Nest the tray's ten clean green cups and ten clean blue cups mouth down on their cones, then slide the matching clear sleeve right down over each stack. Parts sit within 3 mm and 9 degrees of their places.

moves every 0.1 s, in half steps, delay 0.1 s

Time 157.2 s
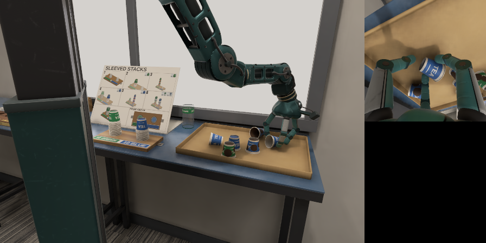C519 R586585443486599497404486478048t500468652i528516652m472516652e522514408

R482464509502504490500t500504499i494496498m506496498
R463462519503506480500
R444472527505508470500t500504499i492496498m507496498
R438482528506510468500
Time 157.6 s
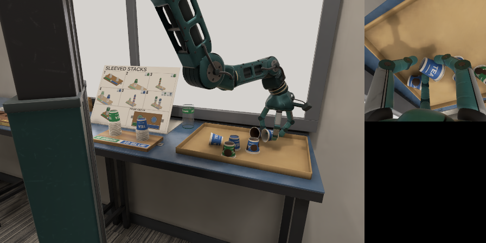C519 R581578446498600499402498481043t500472651i526515652m474515652e513518405

R439492530505510466500
R440498532505508466500
R440502532505508466500
R439504530505508466500t500497502i500500501m501500501
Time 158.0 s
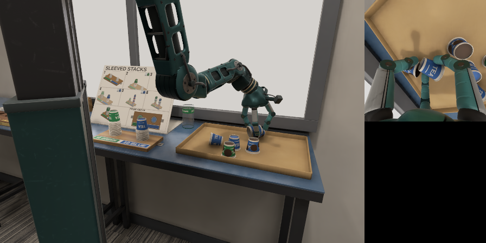C519 R568576452524597503404524488040t500474651i525515652m474515652e496525400

R439504530503508467500
R440504532503508467500
R441502533502508465500t500499500
R442504531502508465500
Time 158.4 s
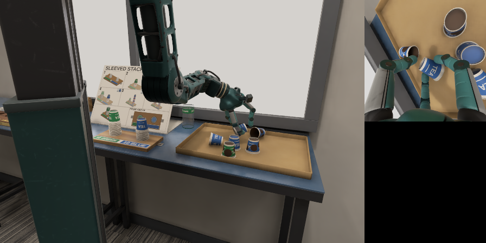C519 R556577459548588503412548495043t500471653i526515653m474515653e487526396

R442504531502508465500i498499499
R441504533501508468500
R441506533501508468500m502499499
R446508530499508469500i498499499
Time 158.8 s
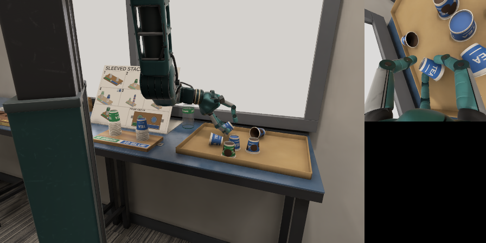C519 R543577466569572500428569500043t500471653i526515653m474515653e484525402

R452510525499506471500
R470510516498504483500m502499499
R488512506
R496512500500500509500m503498499
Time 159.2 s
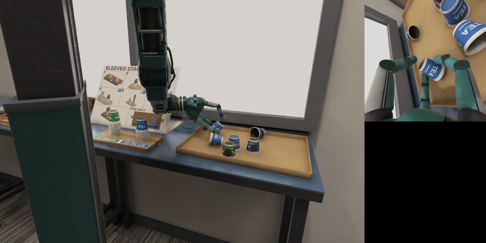C519 R535578470581558497442581502043t500471653i526515653m474515653e480520418

R493510499500500518500
R492510497500500527500i498499499
R493510499501500536500t500498500i499500499m501500500
R494510501502500538500t500492500i505503499m495503500
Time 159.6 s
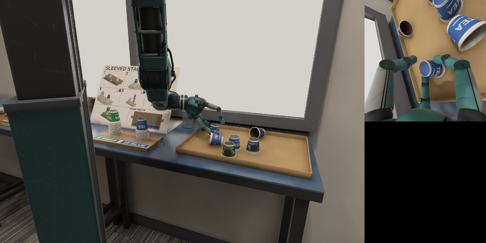C519 R533581470571570497430571502043t500471653i526515652m475515652e480521415

R496510500502500538500i507504500m493504500
R500506500502500538500i507504500m493504500
R504500500502500538500i504502501
R504496500502500538500i501501501m499501500
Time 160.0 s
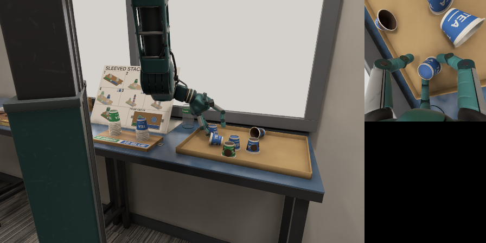C519 R532583470548587498413548503058t500463653i532519652m468518652e483524409

R504494498502500538500
R502492499502500538500
R498490501502500538500
R496488500502500538500
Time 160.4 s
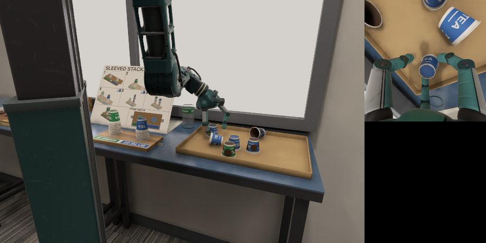C519 R532582470522598499402522503059t500463653i533519653m467519652e486524407

R494488501501500536500t500502500i498499500m501499500
R494488501501500524500i497498499m503498499
R491488500t500506499i492496498m507496498
R492492497t500501500i499499500m501500500
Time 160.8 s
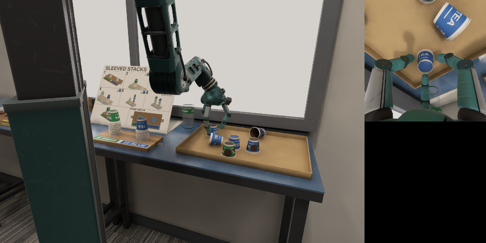C519 R530579471500600500400500503055t500465652i531518652m469518652e490523409

Rt500504499i496498499m503498500
Rt500499500i502501501m498501501
hold
Rt500500501i500500501m500500501
R504502500t500500501m501500500
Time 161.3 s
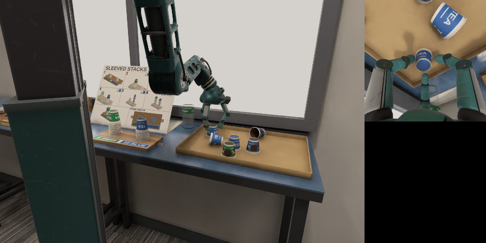C519 R529579470501600500400501503051t500466652i529517652m471517652e490523408

R506504499t500504499i494497498m505497498
R506504499t500503500i497498500m503498500
Rt500508500i493496500m507496501
R500502500t500502500i500500501m500500501
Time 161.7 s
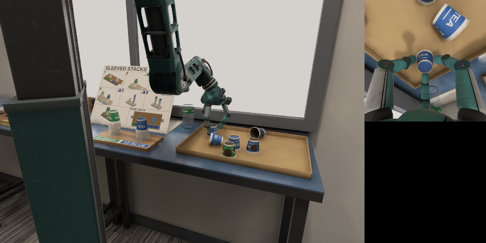C519 R530579470501600500400501503043t500470652i525515652m474515652e490523409

R500502500t500504498i494497498m505497498
Rt500503500i497498500m503498500
R500498500i496498500
R490484498500496500500t500498501i501501501m499501501
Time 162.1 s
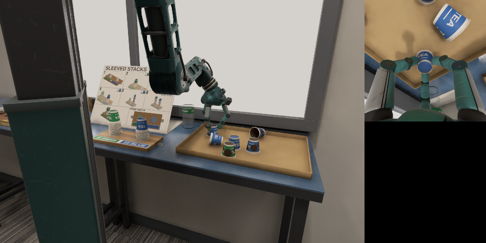C519 R530580470501600500400501503034t500474652i521512652m478513652e490523409

R478470496500490500500t500501499i497498498m503498498
R455460492500480500500t500503498i494497497m506497497
R434458487498470501500
R425462485498466501500t500505499i494497498m506497498
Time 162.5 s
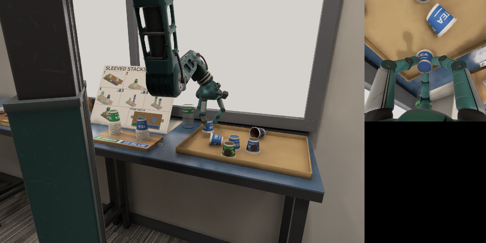C519 R523573469501600500400501493033t500474652i520512651m479512652e488524406

R425468485501466502500
R426472487501464502500
R428472488498464501500
R428474488498464501500
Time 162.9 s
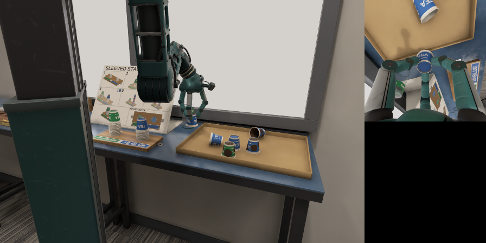C519 R506566466501600500406501466031t500475652i520511652m479512652e483526398

R428474488499464503500
R430474487501464502500
R430474487501466502500
R430474487498466501500
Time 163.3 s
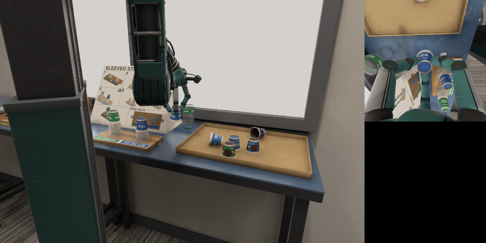C519 R491560463501600501418501442031t500476652i520511652m479512651e481527392

R431474489498464501500
R433476488499464503500
R433478488499466503500
R433482488500466500500
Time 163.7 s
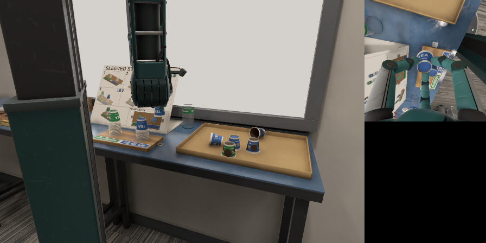C519 R476554460500600500436500423031t500476652i520511652m479512651e480527390

R433486488500464500500
R443502489499470503500
R458516493499478503500t500502499m504498499
R478518496499488503500i496498499m503499499
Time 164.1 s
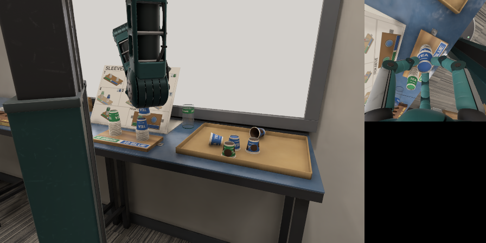C519 R463553458501600500456500410031t500476652i520511652m480512651e478527390

Rm503499499
R500502500500500500500t500502499m503499499
R500500500500500500500m503499499
R500500500
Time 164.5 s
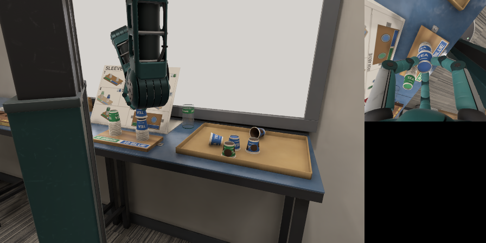C519 R461555458500600500460500409031t500475652i520511652m479512652e479527389

R502514499504500503500
R504532495505500504500
R502542495504500503500
R501542497
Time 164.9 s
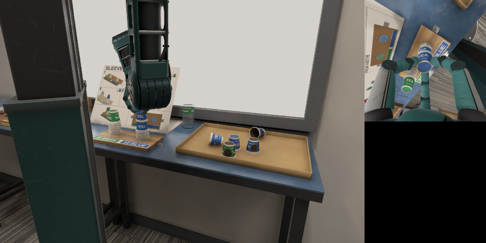C519 R461560457498600502460501409031t500475652i520511652m480512652e480528386

R499536498
R500526500i497499499m502499500
R498514501t500501500i499499500m501500500
R500508500t500499500i501500500m500500499
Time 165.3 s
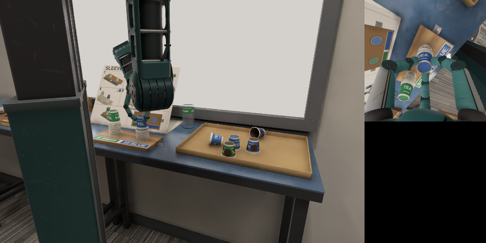C519 R461566457498600502460501409031t500475652i520511652m479512652e482528382

Rm499500500
Rt500498500i502501500m499501500
Rt500498500i502501500m498501500
Rt500496500i504502500m496502500
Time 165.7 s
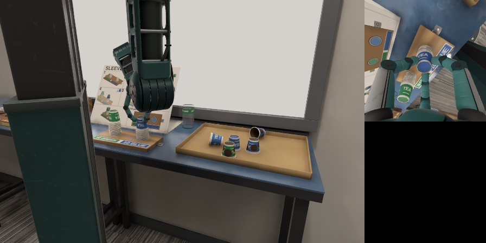C519 R461567457498600502460501409035t500473652i521512652m478513652e482528382

Rt500497500i505503500
Rm497502500
R500490500t500499500
R500468500
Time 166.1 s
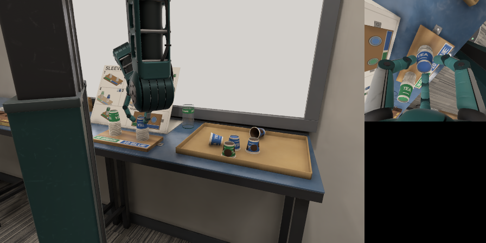C519 R461567457498600502460501409044t500470652i526515652m474515652e482528382

R511456499500506500500
R537460492500518500500
R559476487500528500500
R571494485499534498500i501500500
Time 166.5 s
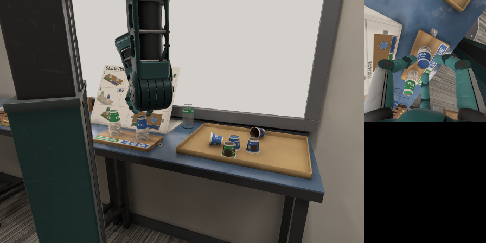C519 R466559456498600503452502412045t500469652i526515652m474515652e481528383

R573506484499538498500
R573512484497538499500
R571512485499538498500
R571514485499538498500
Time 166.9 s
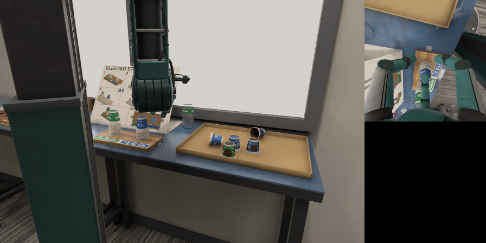C519 R482560453499600502429501429045t500469652i527516652m474515652e482527380

R570514484499538498500
R570514484499538498500
R571512485499538498500
R571512485499536498500
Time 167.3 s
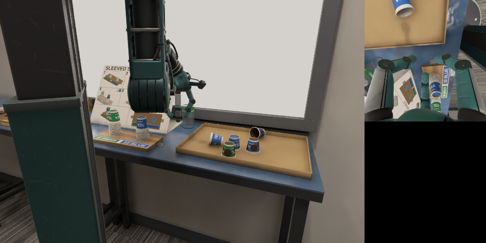C519 R498563449500600502412500452045t500469652i527516652m474515652e481527378

R570512486499536498500
R571514485499538498500
R571514485499538498500
R574514486499538498500
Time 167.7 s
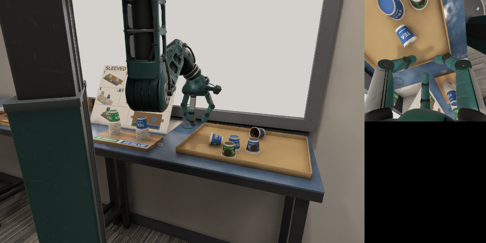C519 R513566446500600501402500479045t500469652i527516652m474515652e480527380

R576514485499538498500
R575514483499536498500
R576514485500536500500
R578514484498538501500
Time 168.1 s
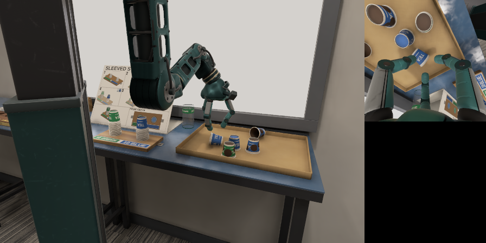C519 R529569443500600501400500507045t500469652i527516652m474515652e482528386

R573516484497536499500
R561516486499528498500
R543512491499518498500
R521506496499508498500
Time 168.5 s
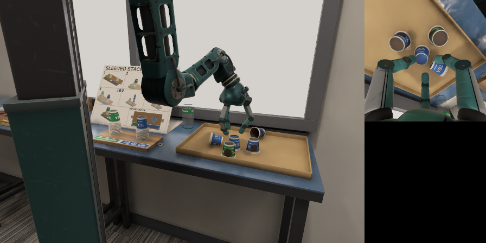C519 R544572440499600500405499530045t500469652i527516652m474515652e488527393

hold
hold
hold
hold
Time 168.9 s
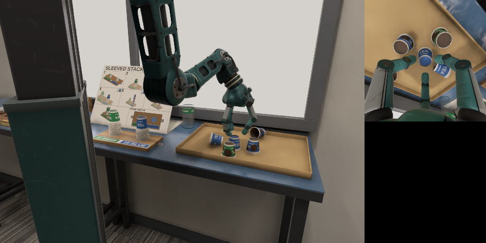C519 R545573439500600500405500532045t500469652i527516652m474515652e489527394

R498514501
R496528502t500501500i498499500m501499500
R496532502t500502499i497498499m503498499
R498526501t500501500i499499500m501500500
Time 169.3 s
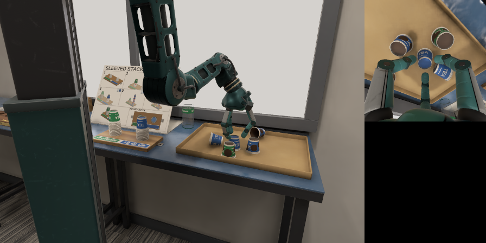C519 R545577440500600500405500532044t500470652i526515652m474515652e489527393

R500516500t500506501i497498501m503498501
R500506500t500508501i497498501
R500502500t500504500i496498500m503498500
R500498500t500504500i495497500m504497500
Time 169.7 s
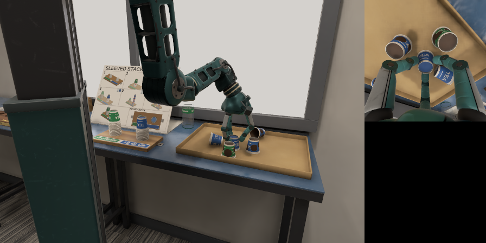C519 R545580440500600500405500532035t500476653i523513653m477513653e488527393

R498474501t500502499i498499499m502499499
R492448502500498500500t500506498i495497498m505497498
R468436508500484500500t500506498i493496497m507496497
R441440513500472500500t500506498i493496497
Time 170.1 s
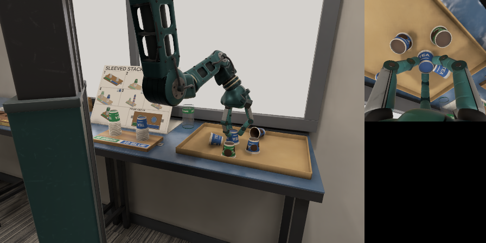C519 R543572440500600500405500530033t500477652i522513653m478513652e488527393

R426458514500466500500
R422474516498462501500
R424484515499460503500
R427486516501460502500
